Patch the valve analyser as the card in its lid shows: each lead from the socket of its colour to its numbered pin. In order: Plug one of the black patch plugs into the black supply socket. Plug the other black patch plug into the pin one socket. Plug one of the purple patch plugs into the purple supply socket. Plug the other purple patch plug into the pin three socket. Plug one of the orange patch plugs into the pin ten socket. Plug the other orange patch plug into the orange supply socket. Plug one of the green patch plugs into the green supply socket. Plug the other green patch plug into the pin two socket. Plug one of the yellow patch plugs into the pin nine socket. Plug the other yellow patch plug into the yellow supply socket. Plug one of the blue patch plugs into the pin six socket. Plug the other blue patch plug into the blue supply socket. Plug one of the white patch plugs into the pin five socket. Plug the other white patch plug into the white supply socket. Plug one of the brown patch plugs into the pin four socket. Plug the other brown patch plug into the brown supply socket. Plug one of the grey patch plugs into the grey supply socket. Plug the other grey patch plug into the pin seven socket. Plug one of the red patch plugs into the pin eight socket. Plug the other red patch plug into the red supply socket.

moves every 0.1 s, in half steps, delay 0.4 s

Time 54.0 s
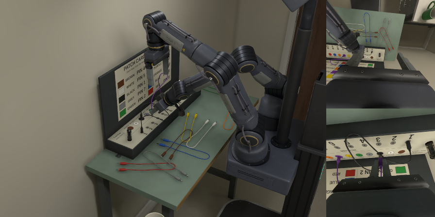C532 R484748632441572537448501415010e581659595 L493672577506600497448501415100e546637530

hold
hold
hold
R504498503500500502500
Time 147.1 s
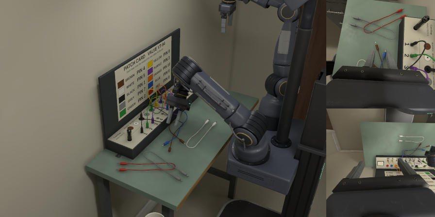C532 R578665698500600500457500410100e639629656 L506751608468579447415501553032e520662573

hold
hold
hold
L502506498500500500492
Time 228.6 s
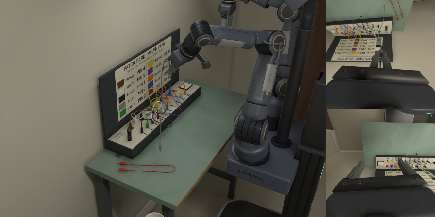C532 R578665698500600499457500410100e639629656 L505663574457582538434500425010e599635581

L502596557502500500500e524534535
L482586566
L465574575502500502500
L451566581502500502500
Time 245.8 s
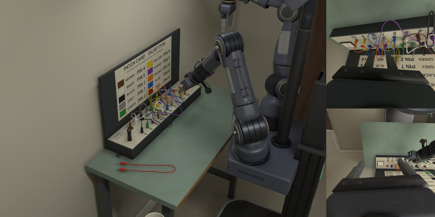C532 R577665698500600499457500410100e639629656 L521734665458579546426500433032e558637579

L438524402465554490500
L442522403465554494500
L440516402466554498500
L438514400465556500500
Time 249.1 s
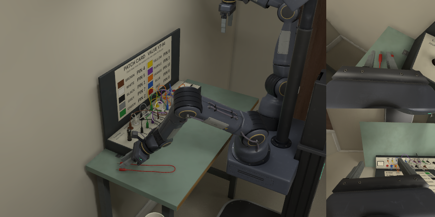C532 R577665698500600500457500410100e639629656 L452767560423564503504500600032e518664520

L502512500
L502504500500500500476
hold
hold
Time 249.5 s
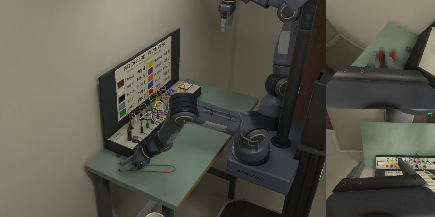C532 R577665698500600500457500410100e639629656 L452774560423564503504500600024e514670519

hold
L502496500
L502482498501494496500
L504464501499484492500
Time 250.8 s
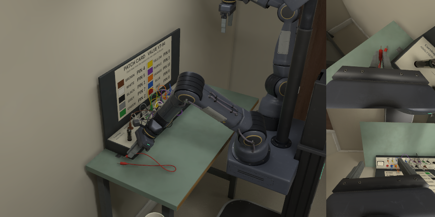C532 R578665698500600500457500410100e639629656 L462761569438577483473499596010e521656533

L587466582511464482500
L587466584513464482500
L587464584515464482500
L585464584515464484500
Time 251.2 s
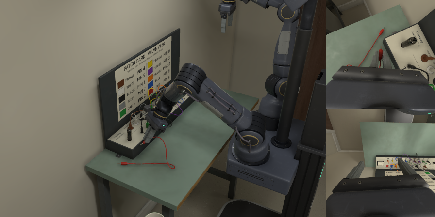C532 R578665698500600500457500410100e639629656 L480754586456586475450499586010e522653543

L582466579515466486500e501506539
L557478557512476490500e499506526
hold
L502498500
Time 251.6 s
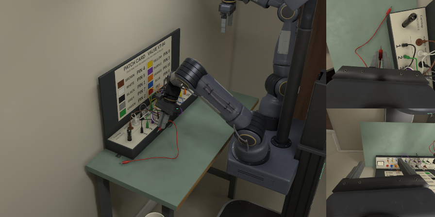C532 R578665698500600500457500410100e639629656 L497747603473593474429499571010e523652552

hold
hold
L533486532507486495500
L568472567514472492500
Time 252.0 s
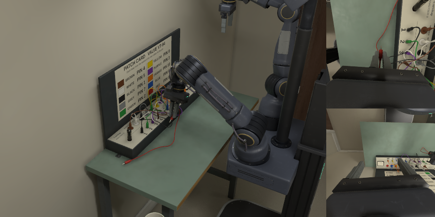C532 R578665699500600499457500410100e639629656 L508742615484596477418500558010e523652557

L584462588518464491500
L584462588520464491500
L582464587520464491500e513500539
L584464588522464492500e515500541
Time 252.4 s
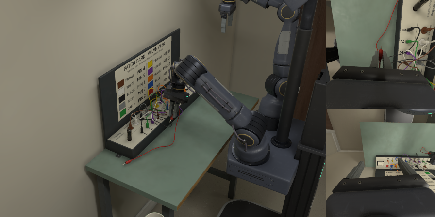C532 R578665698500600499457500410100e639629656 L510741617486597479417500555010e523652558

L582464587521464494500
L580462587523466496500
L581464585523466498500
L578462587523464498500
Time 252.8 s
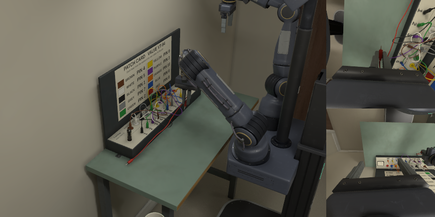C532 R578665698500600499457500410100e639629656 L527734635496599489405499532010e527651567

L576462590524462500500
L567464591524458502500e544494548
L536472585528454505500
L500482581532450506500
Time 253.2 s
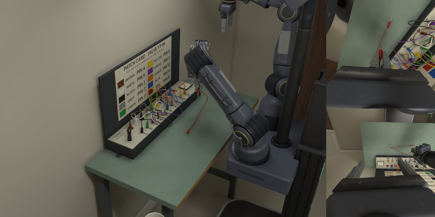C532 R578665699500600499457500410100e639629656 L543727653500600504400499508010e533650576

L447498560531450509500
L406512538529452511500
L379520519524456512500
L375526509520460514500
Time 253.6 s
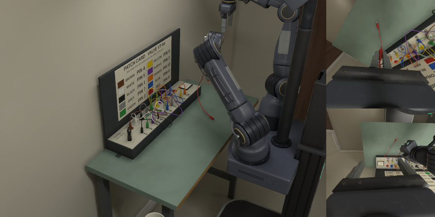C532 R578665699500600499457500410100e639629656 L556720672495598520402499478010e542648585

L379534505518462515500e489512506
L390544503517462517500e495516517
L419570500517460517500e512518537
L454596498517462519500e533522556
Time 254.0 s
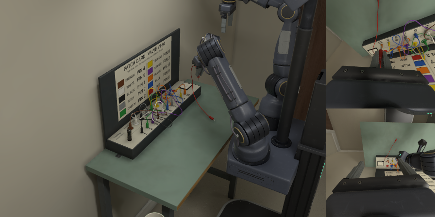C532 R578665699500600499457500410100e639629656 L540722682479592534415500447010e544648587

L482600497513468517500e544526564
L495592495508476514500
L499568496505486507500
L501548494504492503500
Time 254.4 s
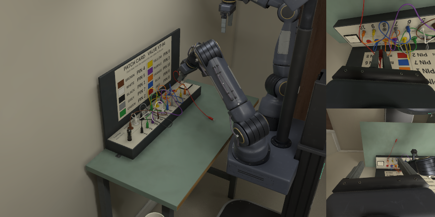C532 R578665699500600499457500410100e639629656 L518731684460584536433500426010e544650590

L501522496
hold
L500500498
hold
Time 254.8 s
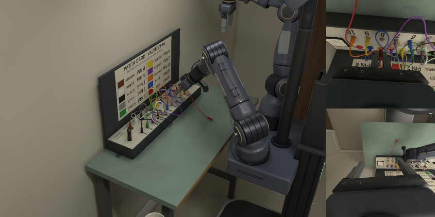C532 R578665699500600499457500410100e639629656 L516750684446577533447500415010e551656602

hold
L501506496498500502500
L501516496
L501522496
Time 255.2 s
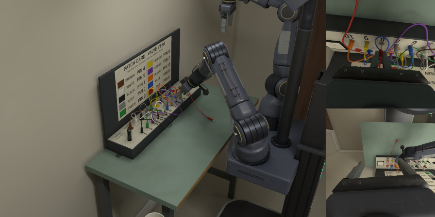C532 R578665699500600499457500410100e639629656 L516753683445577533448500414010e552657604

L501524496
L501526496
L503530496
L503530496
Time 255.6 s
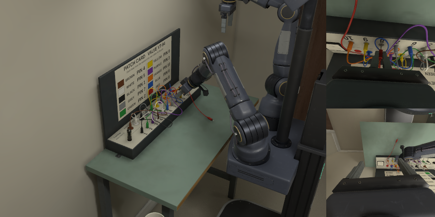C532 R578665699500600499457500410100e639629656 L516755683445577532448499414010e552658605

L503536496
L501532496
L501526496
L501514496
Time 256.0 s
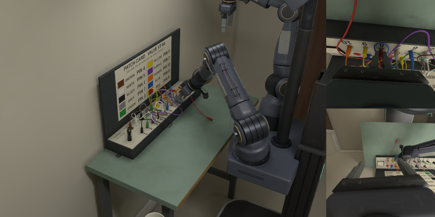C532 R578664698500600499457500410100e639629656 L516758683444576533448499414010e553660607

L501502496
L501498496
hold
hold
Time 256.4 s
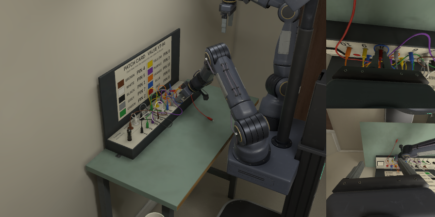C532 R578665698500600500457500410100e639629656 L516759683443575534449499414010e554661608

L500498498500500498514
hold
hold
hold
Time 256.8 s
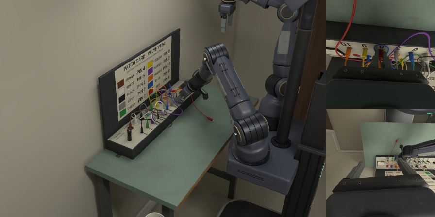C532 R578665699500600499457500410100e639629656 L516759683445577533448499414010e553660607

hold
hold
R501500496500500500460 L503498496
R498514489498502498460 L510486492
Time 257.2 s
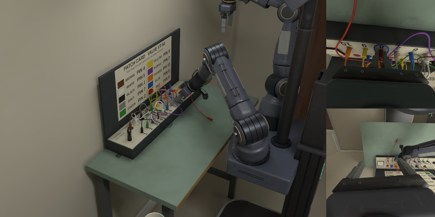C532 R578665699500600499457500410100e639629656 L516759683445577533448500414010e553660607

R495532483497504493460 L519472487
R491560472494506487460 L530452479498500500500
R484584463491510482460 L537438472
R483602456488512478463 L537428462499500496500
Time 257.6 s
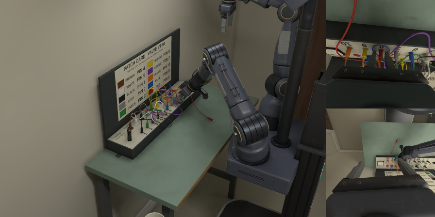C532 R578665699500600499457500410100e639629656 L516759683445577533448500414024e553660607

R484604454488514478500 L525430450497500493500e491450435
R482606454486514477500 L504428430493502491500
R482604454486514477500 L486432416492502488540
R482606454486512477500 L478432407490502486540
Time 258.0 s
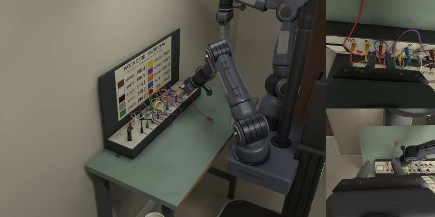C532 R576676694509600495453500412056e636629656 L521751680445577532448499414024e555653602

R482604454485512479500 L477434409490502486540
R482604454483514479500e405524498 L478432407490502486540
R481600456483514479500 L477434409490502486540
R481604456483514479500 L476432404490502486540
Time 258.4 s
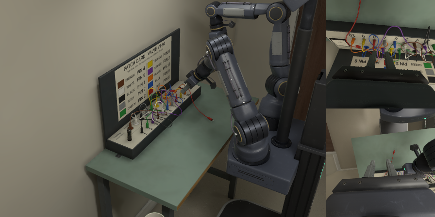C532 R572698685524596484445500417032e624630655 L523736667450581530447499415024e552643586

R481602456483512481500 L477434409490502486536
R481604456483512483500 L478432407490502486500
R479602456481514482500 L477432409490502486500
R479602456481514482500 L477432409490502486500
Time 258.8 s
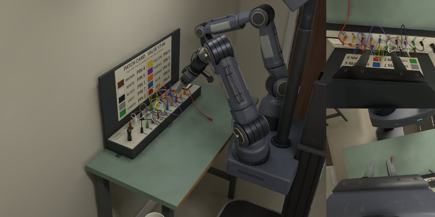C532 R568720676537588470437500422032e606635655 L519723649459588526446499416064e549636564

R481600458483512483500 L479432409490502486500
R485592467484512485500 L477432409490502486500
R491580480488510490500e446574519 L477432409490502486500
R497564491491506494500 L477432409490502486500
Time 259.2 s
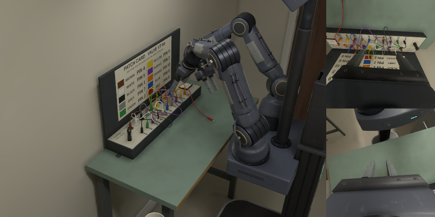C532 R564741668545578456430500428032e587646658 L514709630468593521444499417101e552632545

R501546496494504497500 L478430407490502486500
R500524498 L479432409488502486500
L477432409488502488500
R500500500500500500500 L477434409490502488500
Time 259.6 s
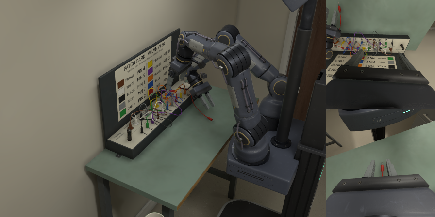C532 R560760661550566444425500434032e573662663 L510696612478596515443500418100e558631533

R502498500 L477432409490502488500
L479432411488502486500
L482438418490502488500
L487454437492502490500
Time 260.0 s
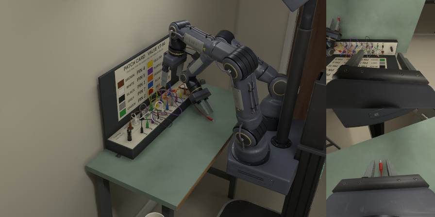C532 R560767660550564441424500435032e569668664 L505682593488599509441500419100e562631527

L491470458493502495500
L496484479
hold
hold
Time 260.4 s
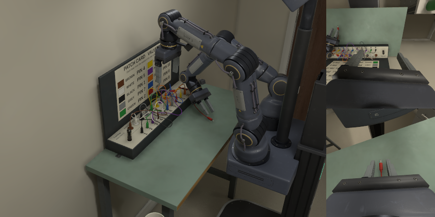C532 R560767660550564441424500435032e569668665 L501669576497600503439500420100e562631527

hold
hold
hold
L504500503
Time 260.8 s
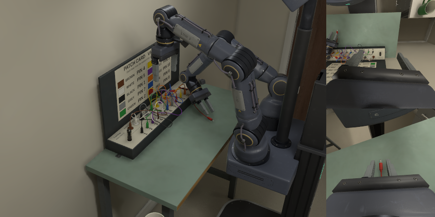C532 R560767660550564441424500435032e569668665 L499665570499600500439499421100e560632527

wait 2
L504498501
hold
R502500500500500500492
R502506500
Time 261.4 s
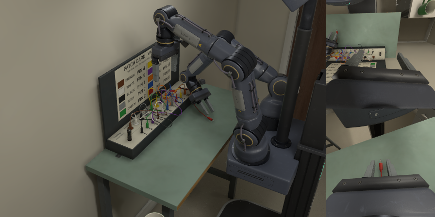C532 R560767660550564441424500435032e569668665 L499665570499600500439499421100e560632528

R502516500
R502528500
R502534502502502502500
R502532502
R502524500
R502514500
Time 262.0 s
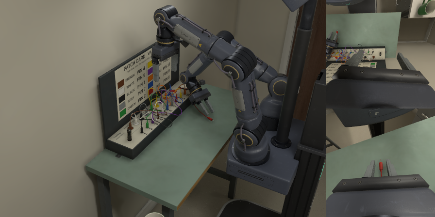C532 R560768661550564441424500435031e569669665 L499665570499600500439499421100e560632528

R502506500500500500476
hold
hold
hold
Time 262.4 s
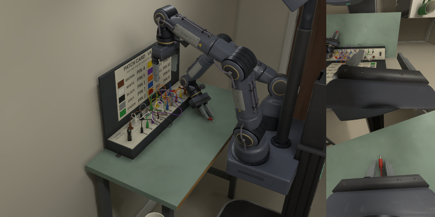C532 R560775661549564441423500436024e567673666 L499665570499600500439499421100e560632528

hold
hold
R502496500
R502484500504500503500
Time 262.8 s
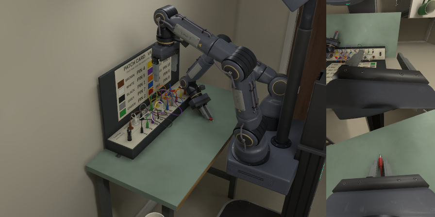C532 R560776661549564441423500436012e567674666 L499665570499600500439499421100e560632527

R500464500509500506500
R495436505516498513500
R487412516523496520500
R474400532530496526500
R464402544534496528500e561416456
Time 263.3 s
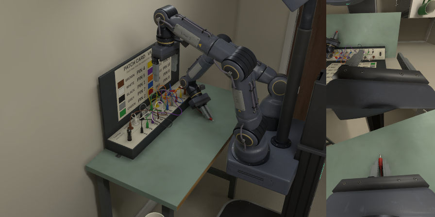C532 R560775661549565441423500436011e567673666 L499665570499600500439499421100e560632527

R454404555535496531500
R449408558537494533500
R444418567539494535500
R434432576540494537500
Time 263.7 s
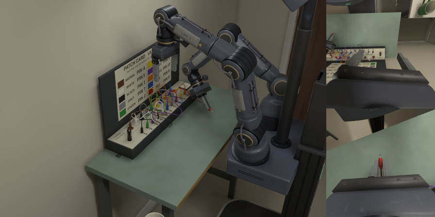C532 R557759664540579453424500435011e577656660 L499665570499600500439499421100e560632527

R426450585538494537500
R421460592538494537500
R418468597538494537500
R416474597538496537500e486506498
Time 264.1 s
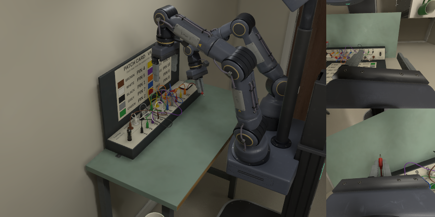C532 R546740676521595477427500432011e589643653 L499665570499600500439499421100e560632528

R419488593540496539500e484510499
R425504582541494542500e486510500
R449544558539494543500e484512499
R472580532536494541500e478514498
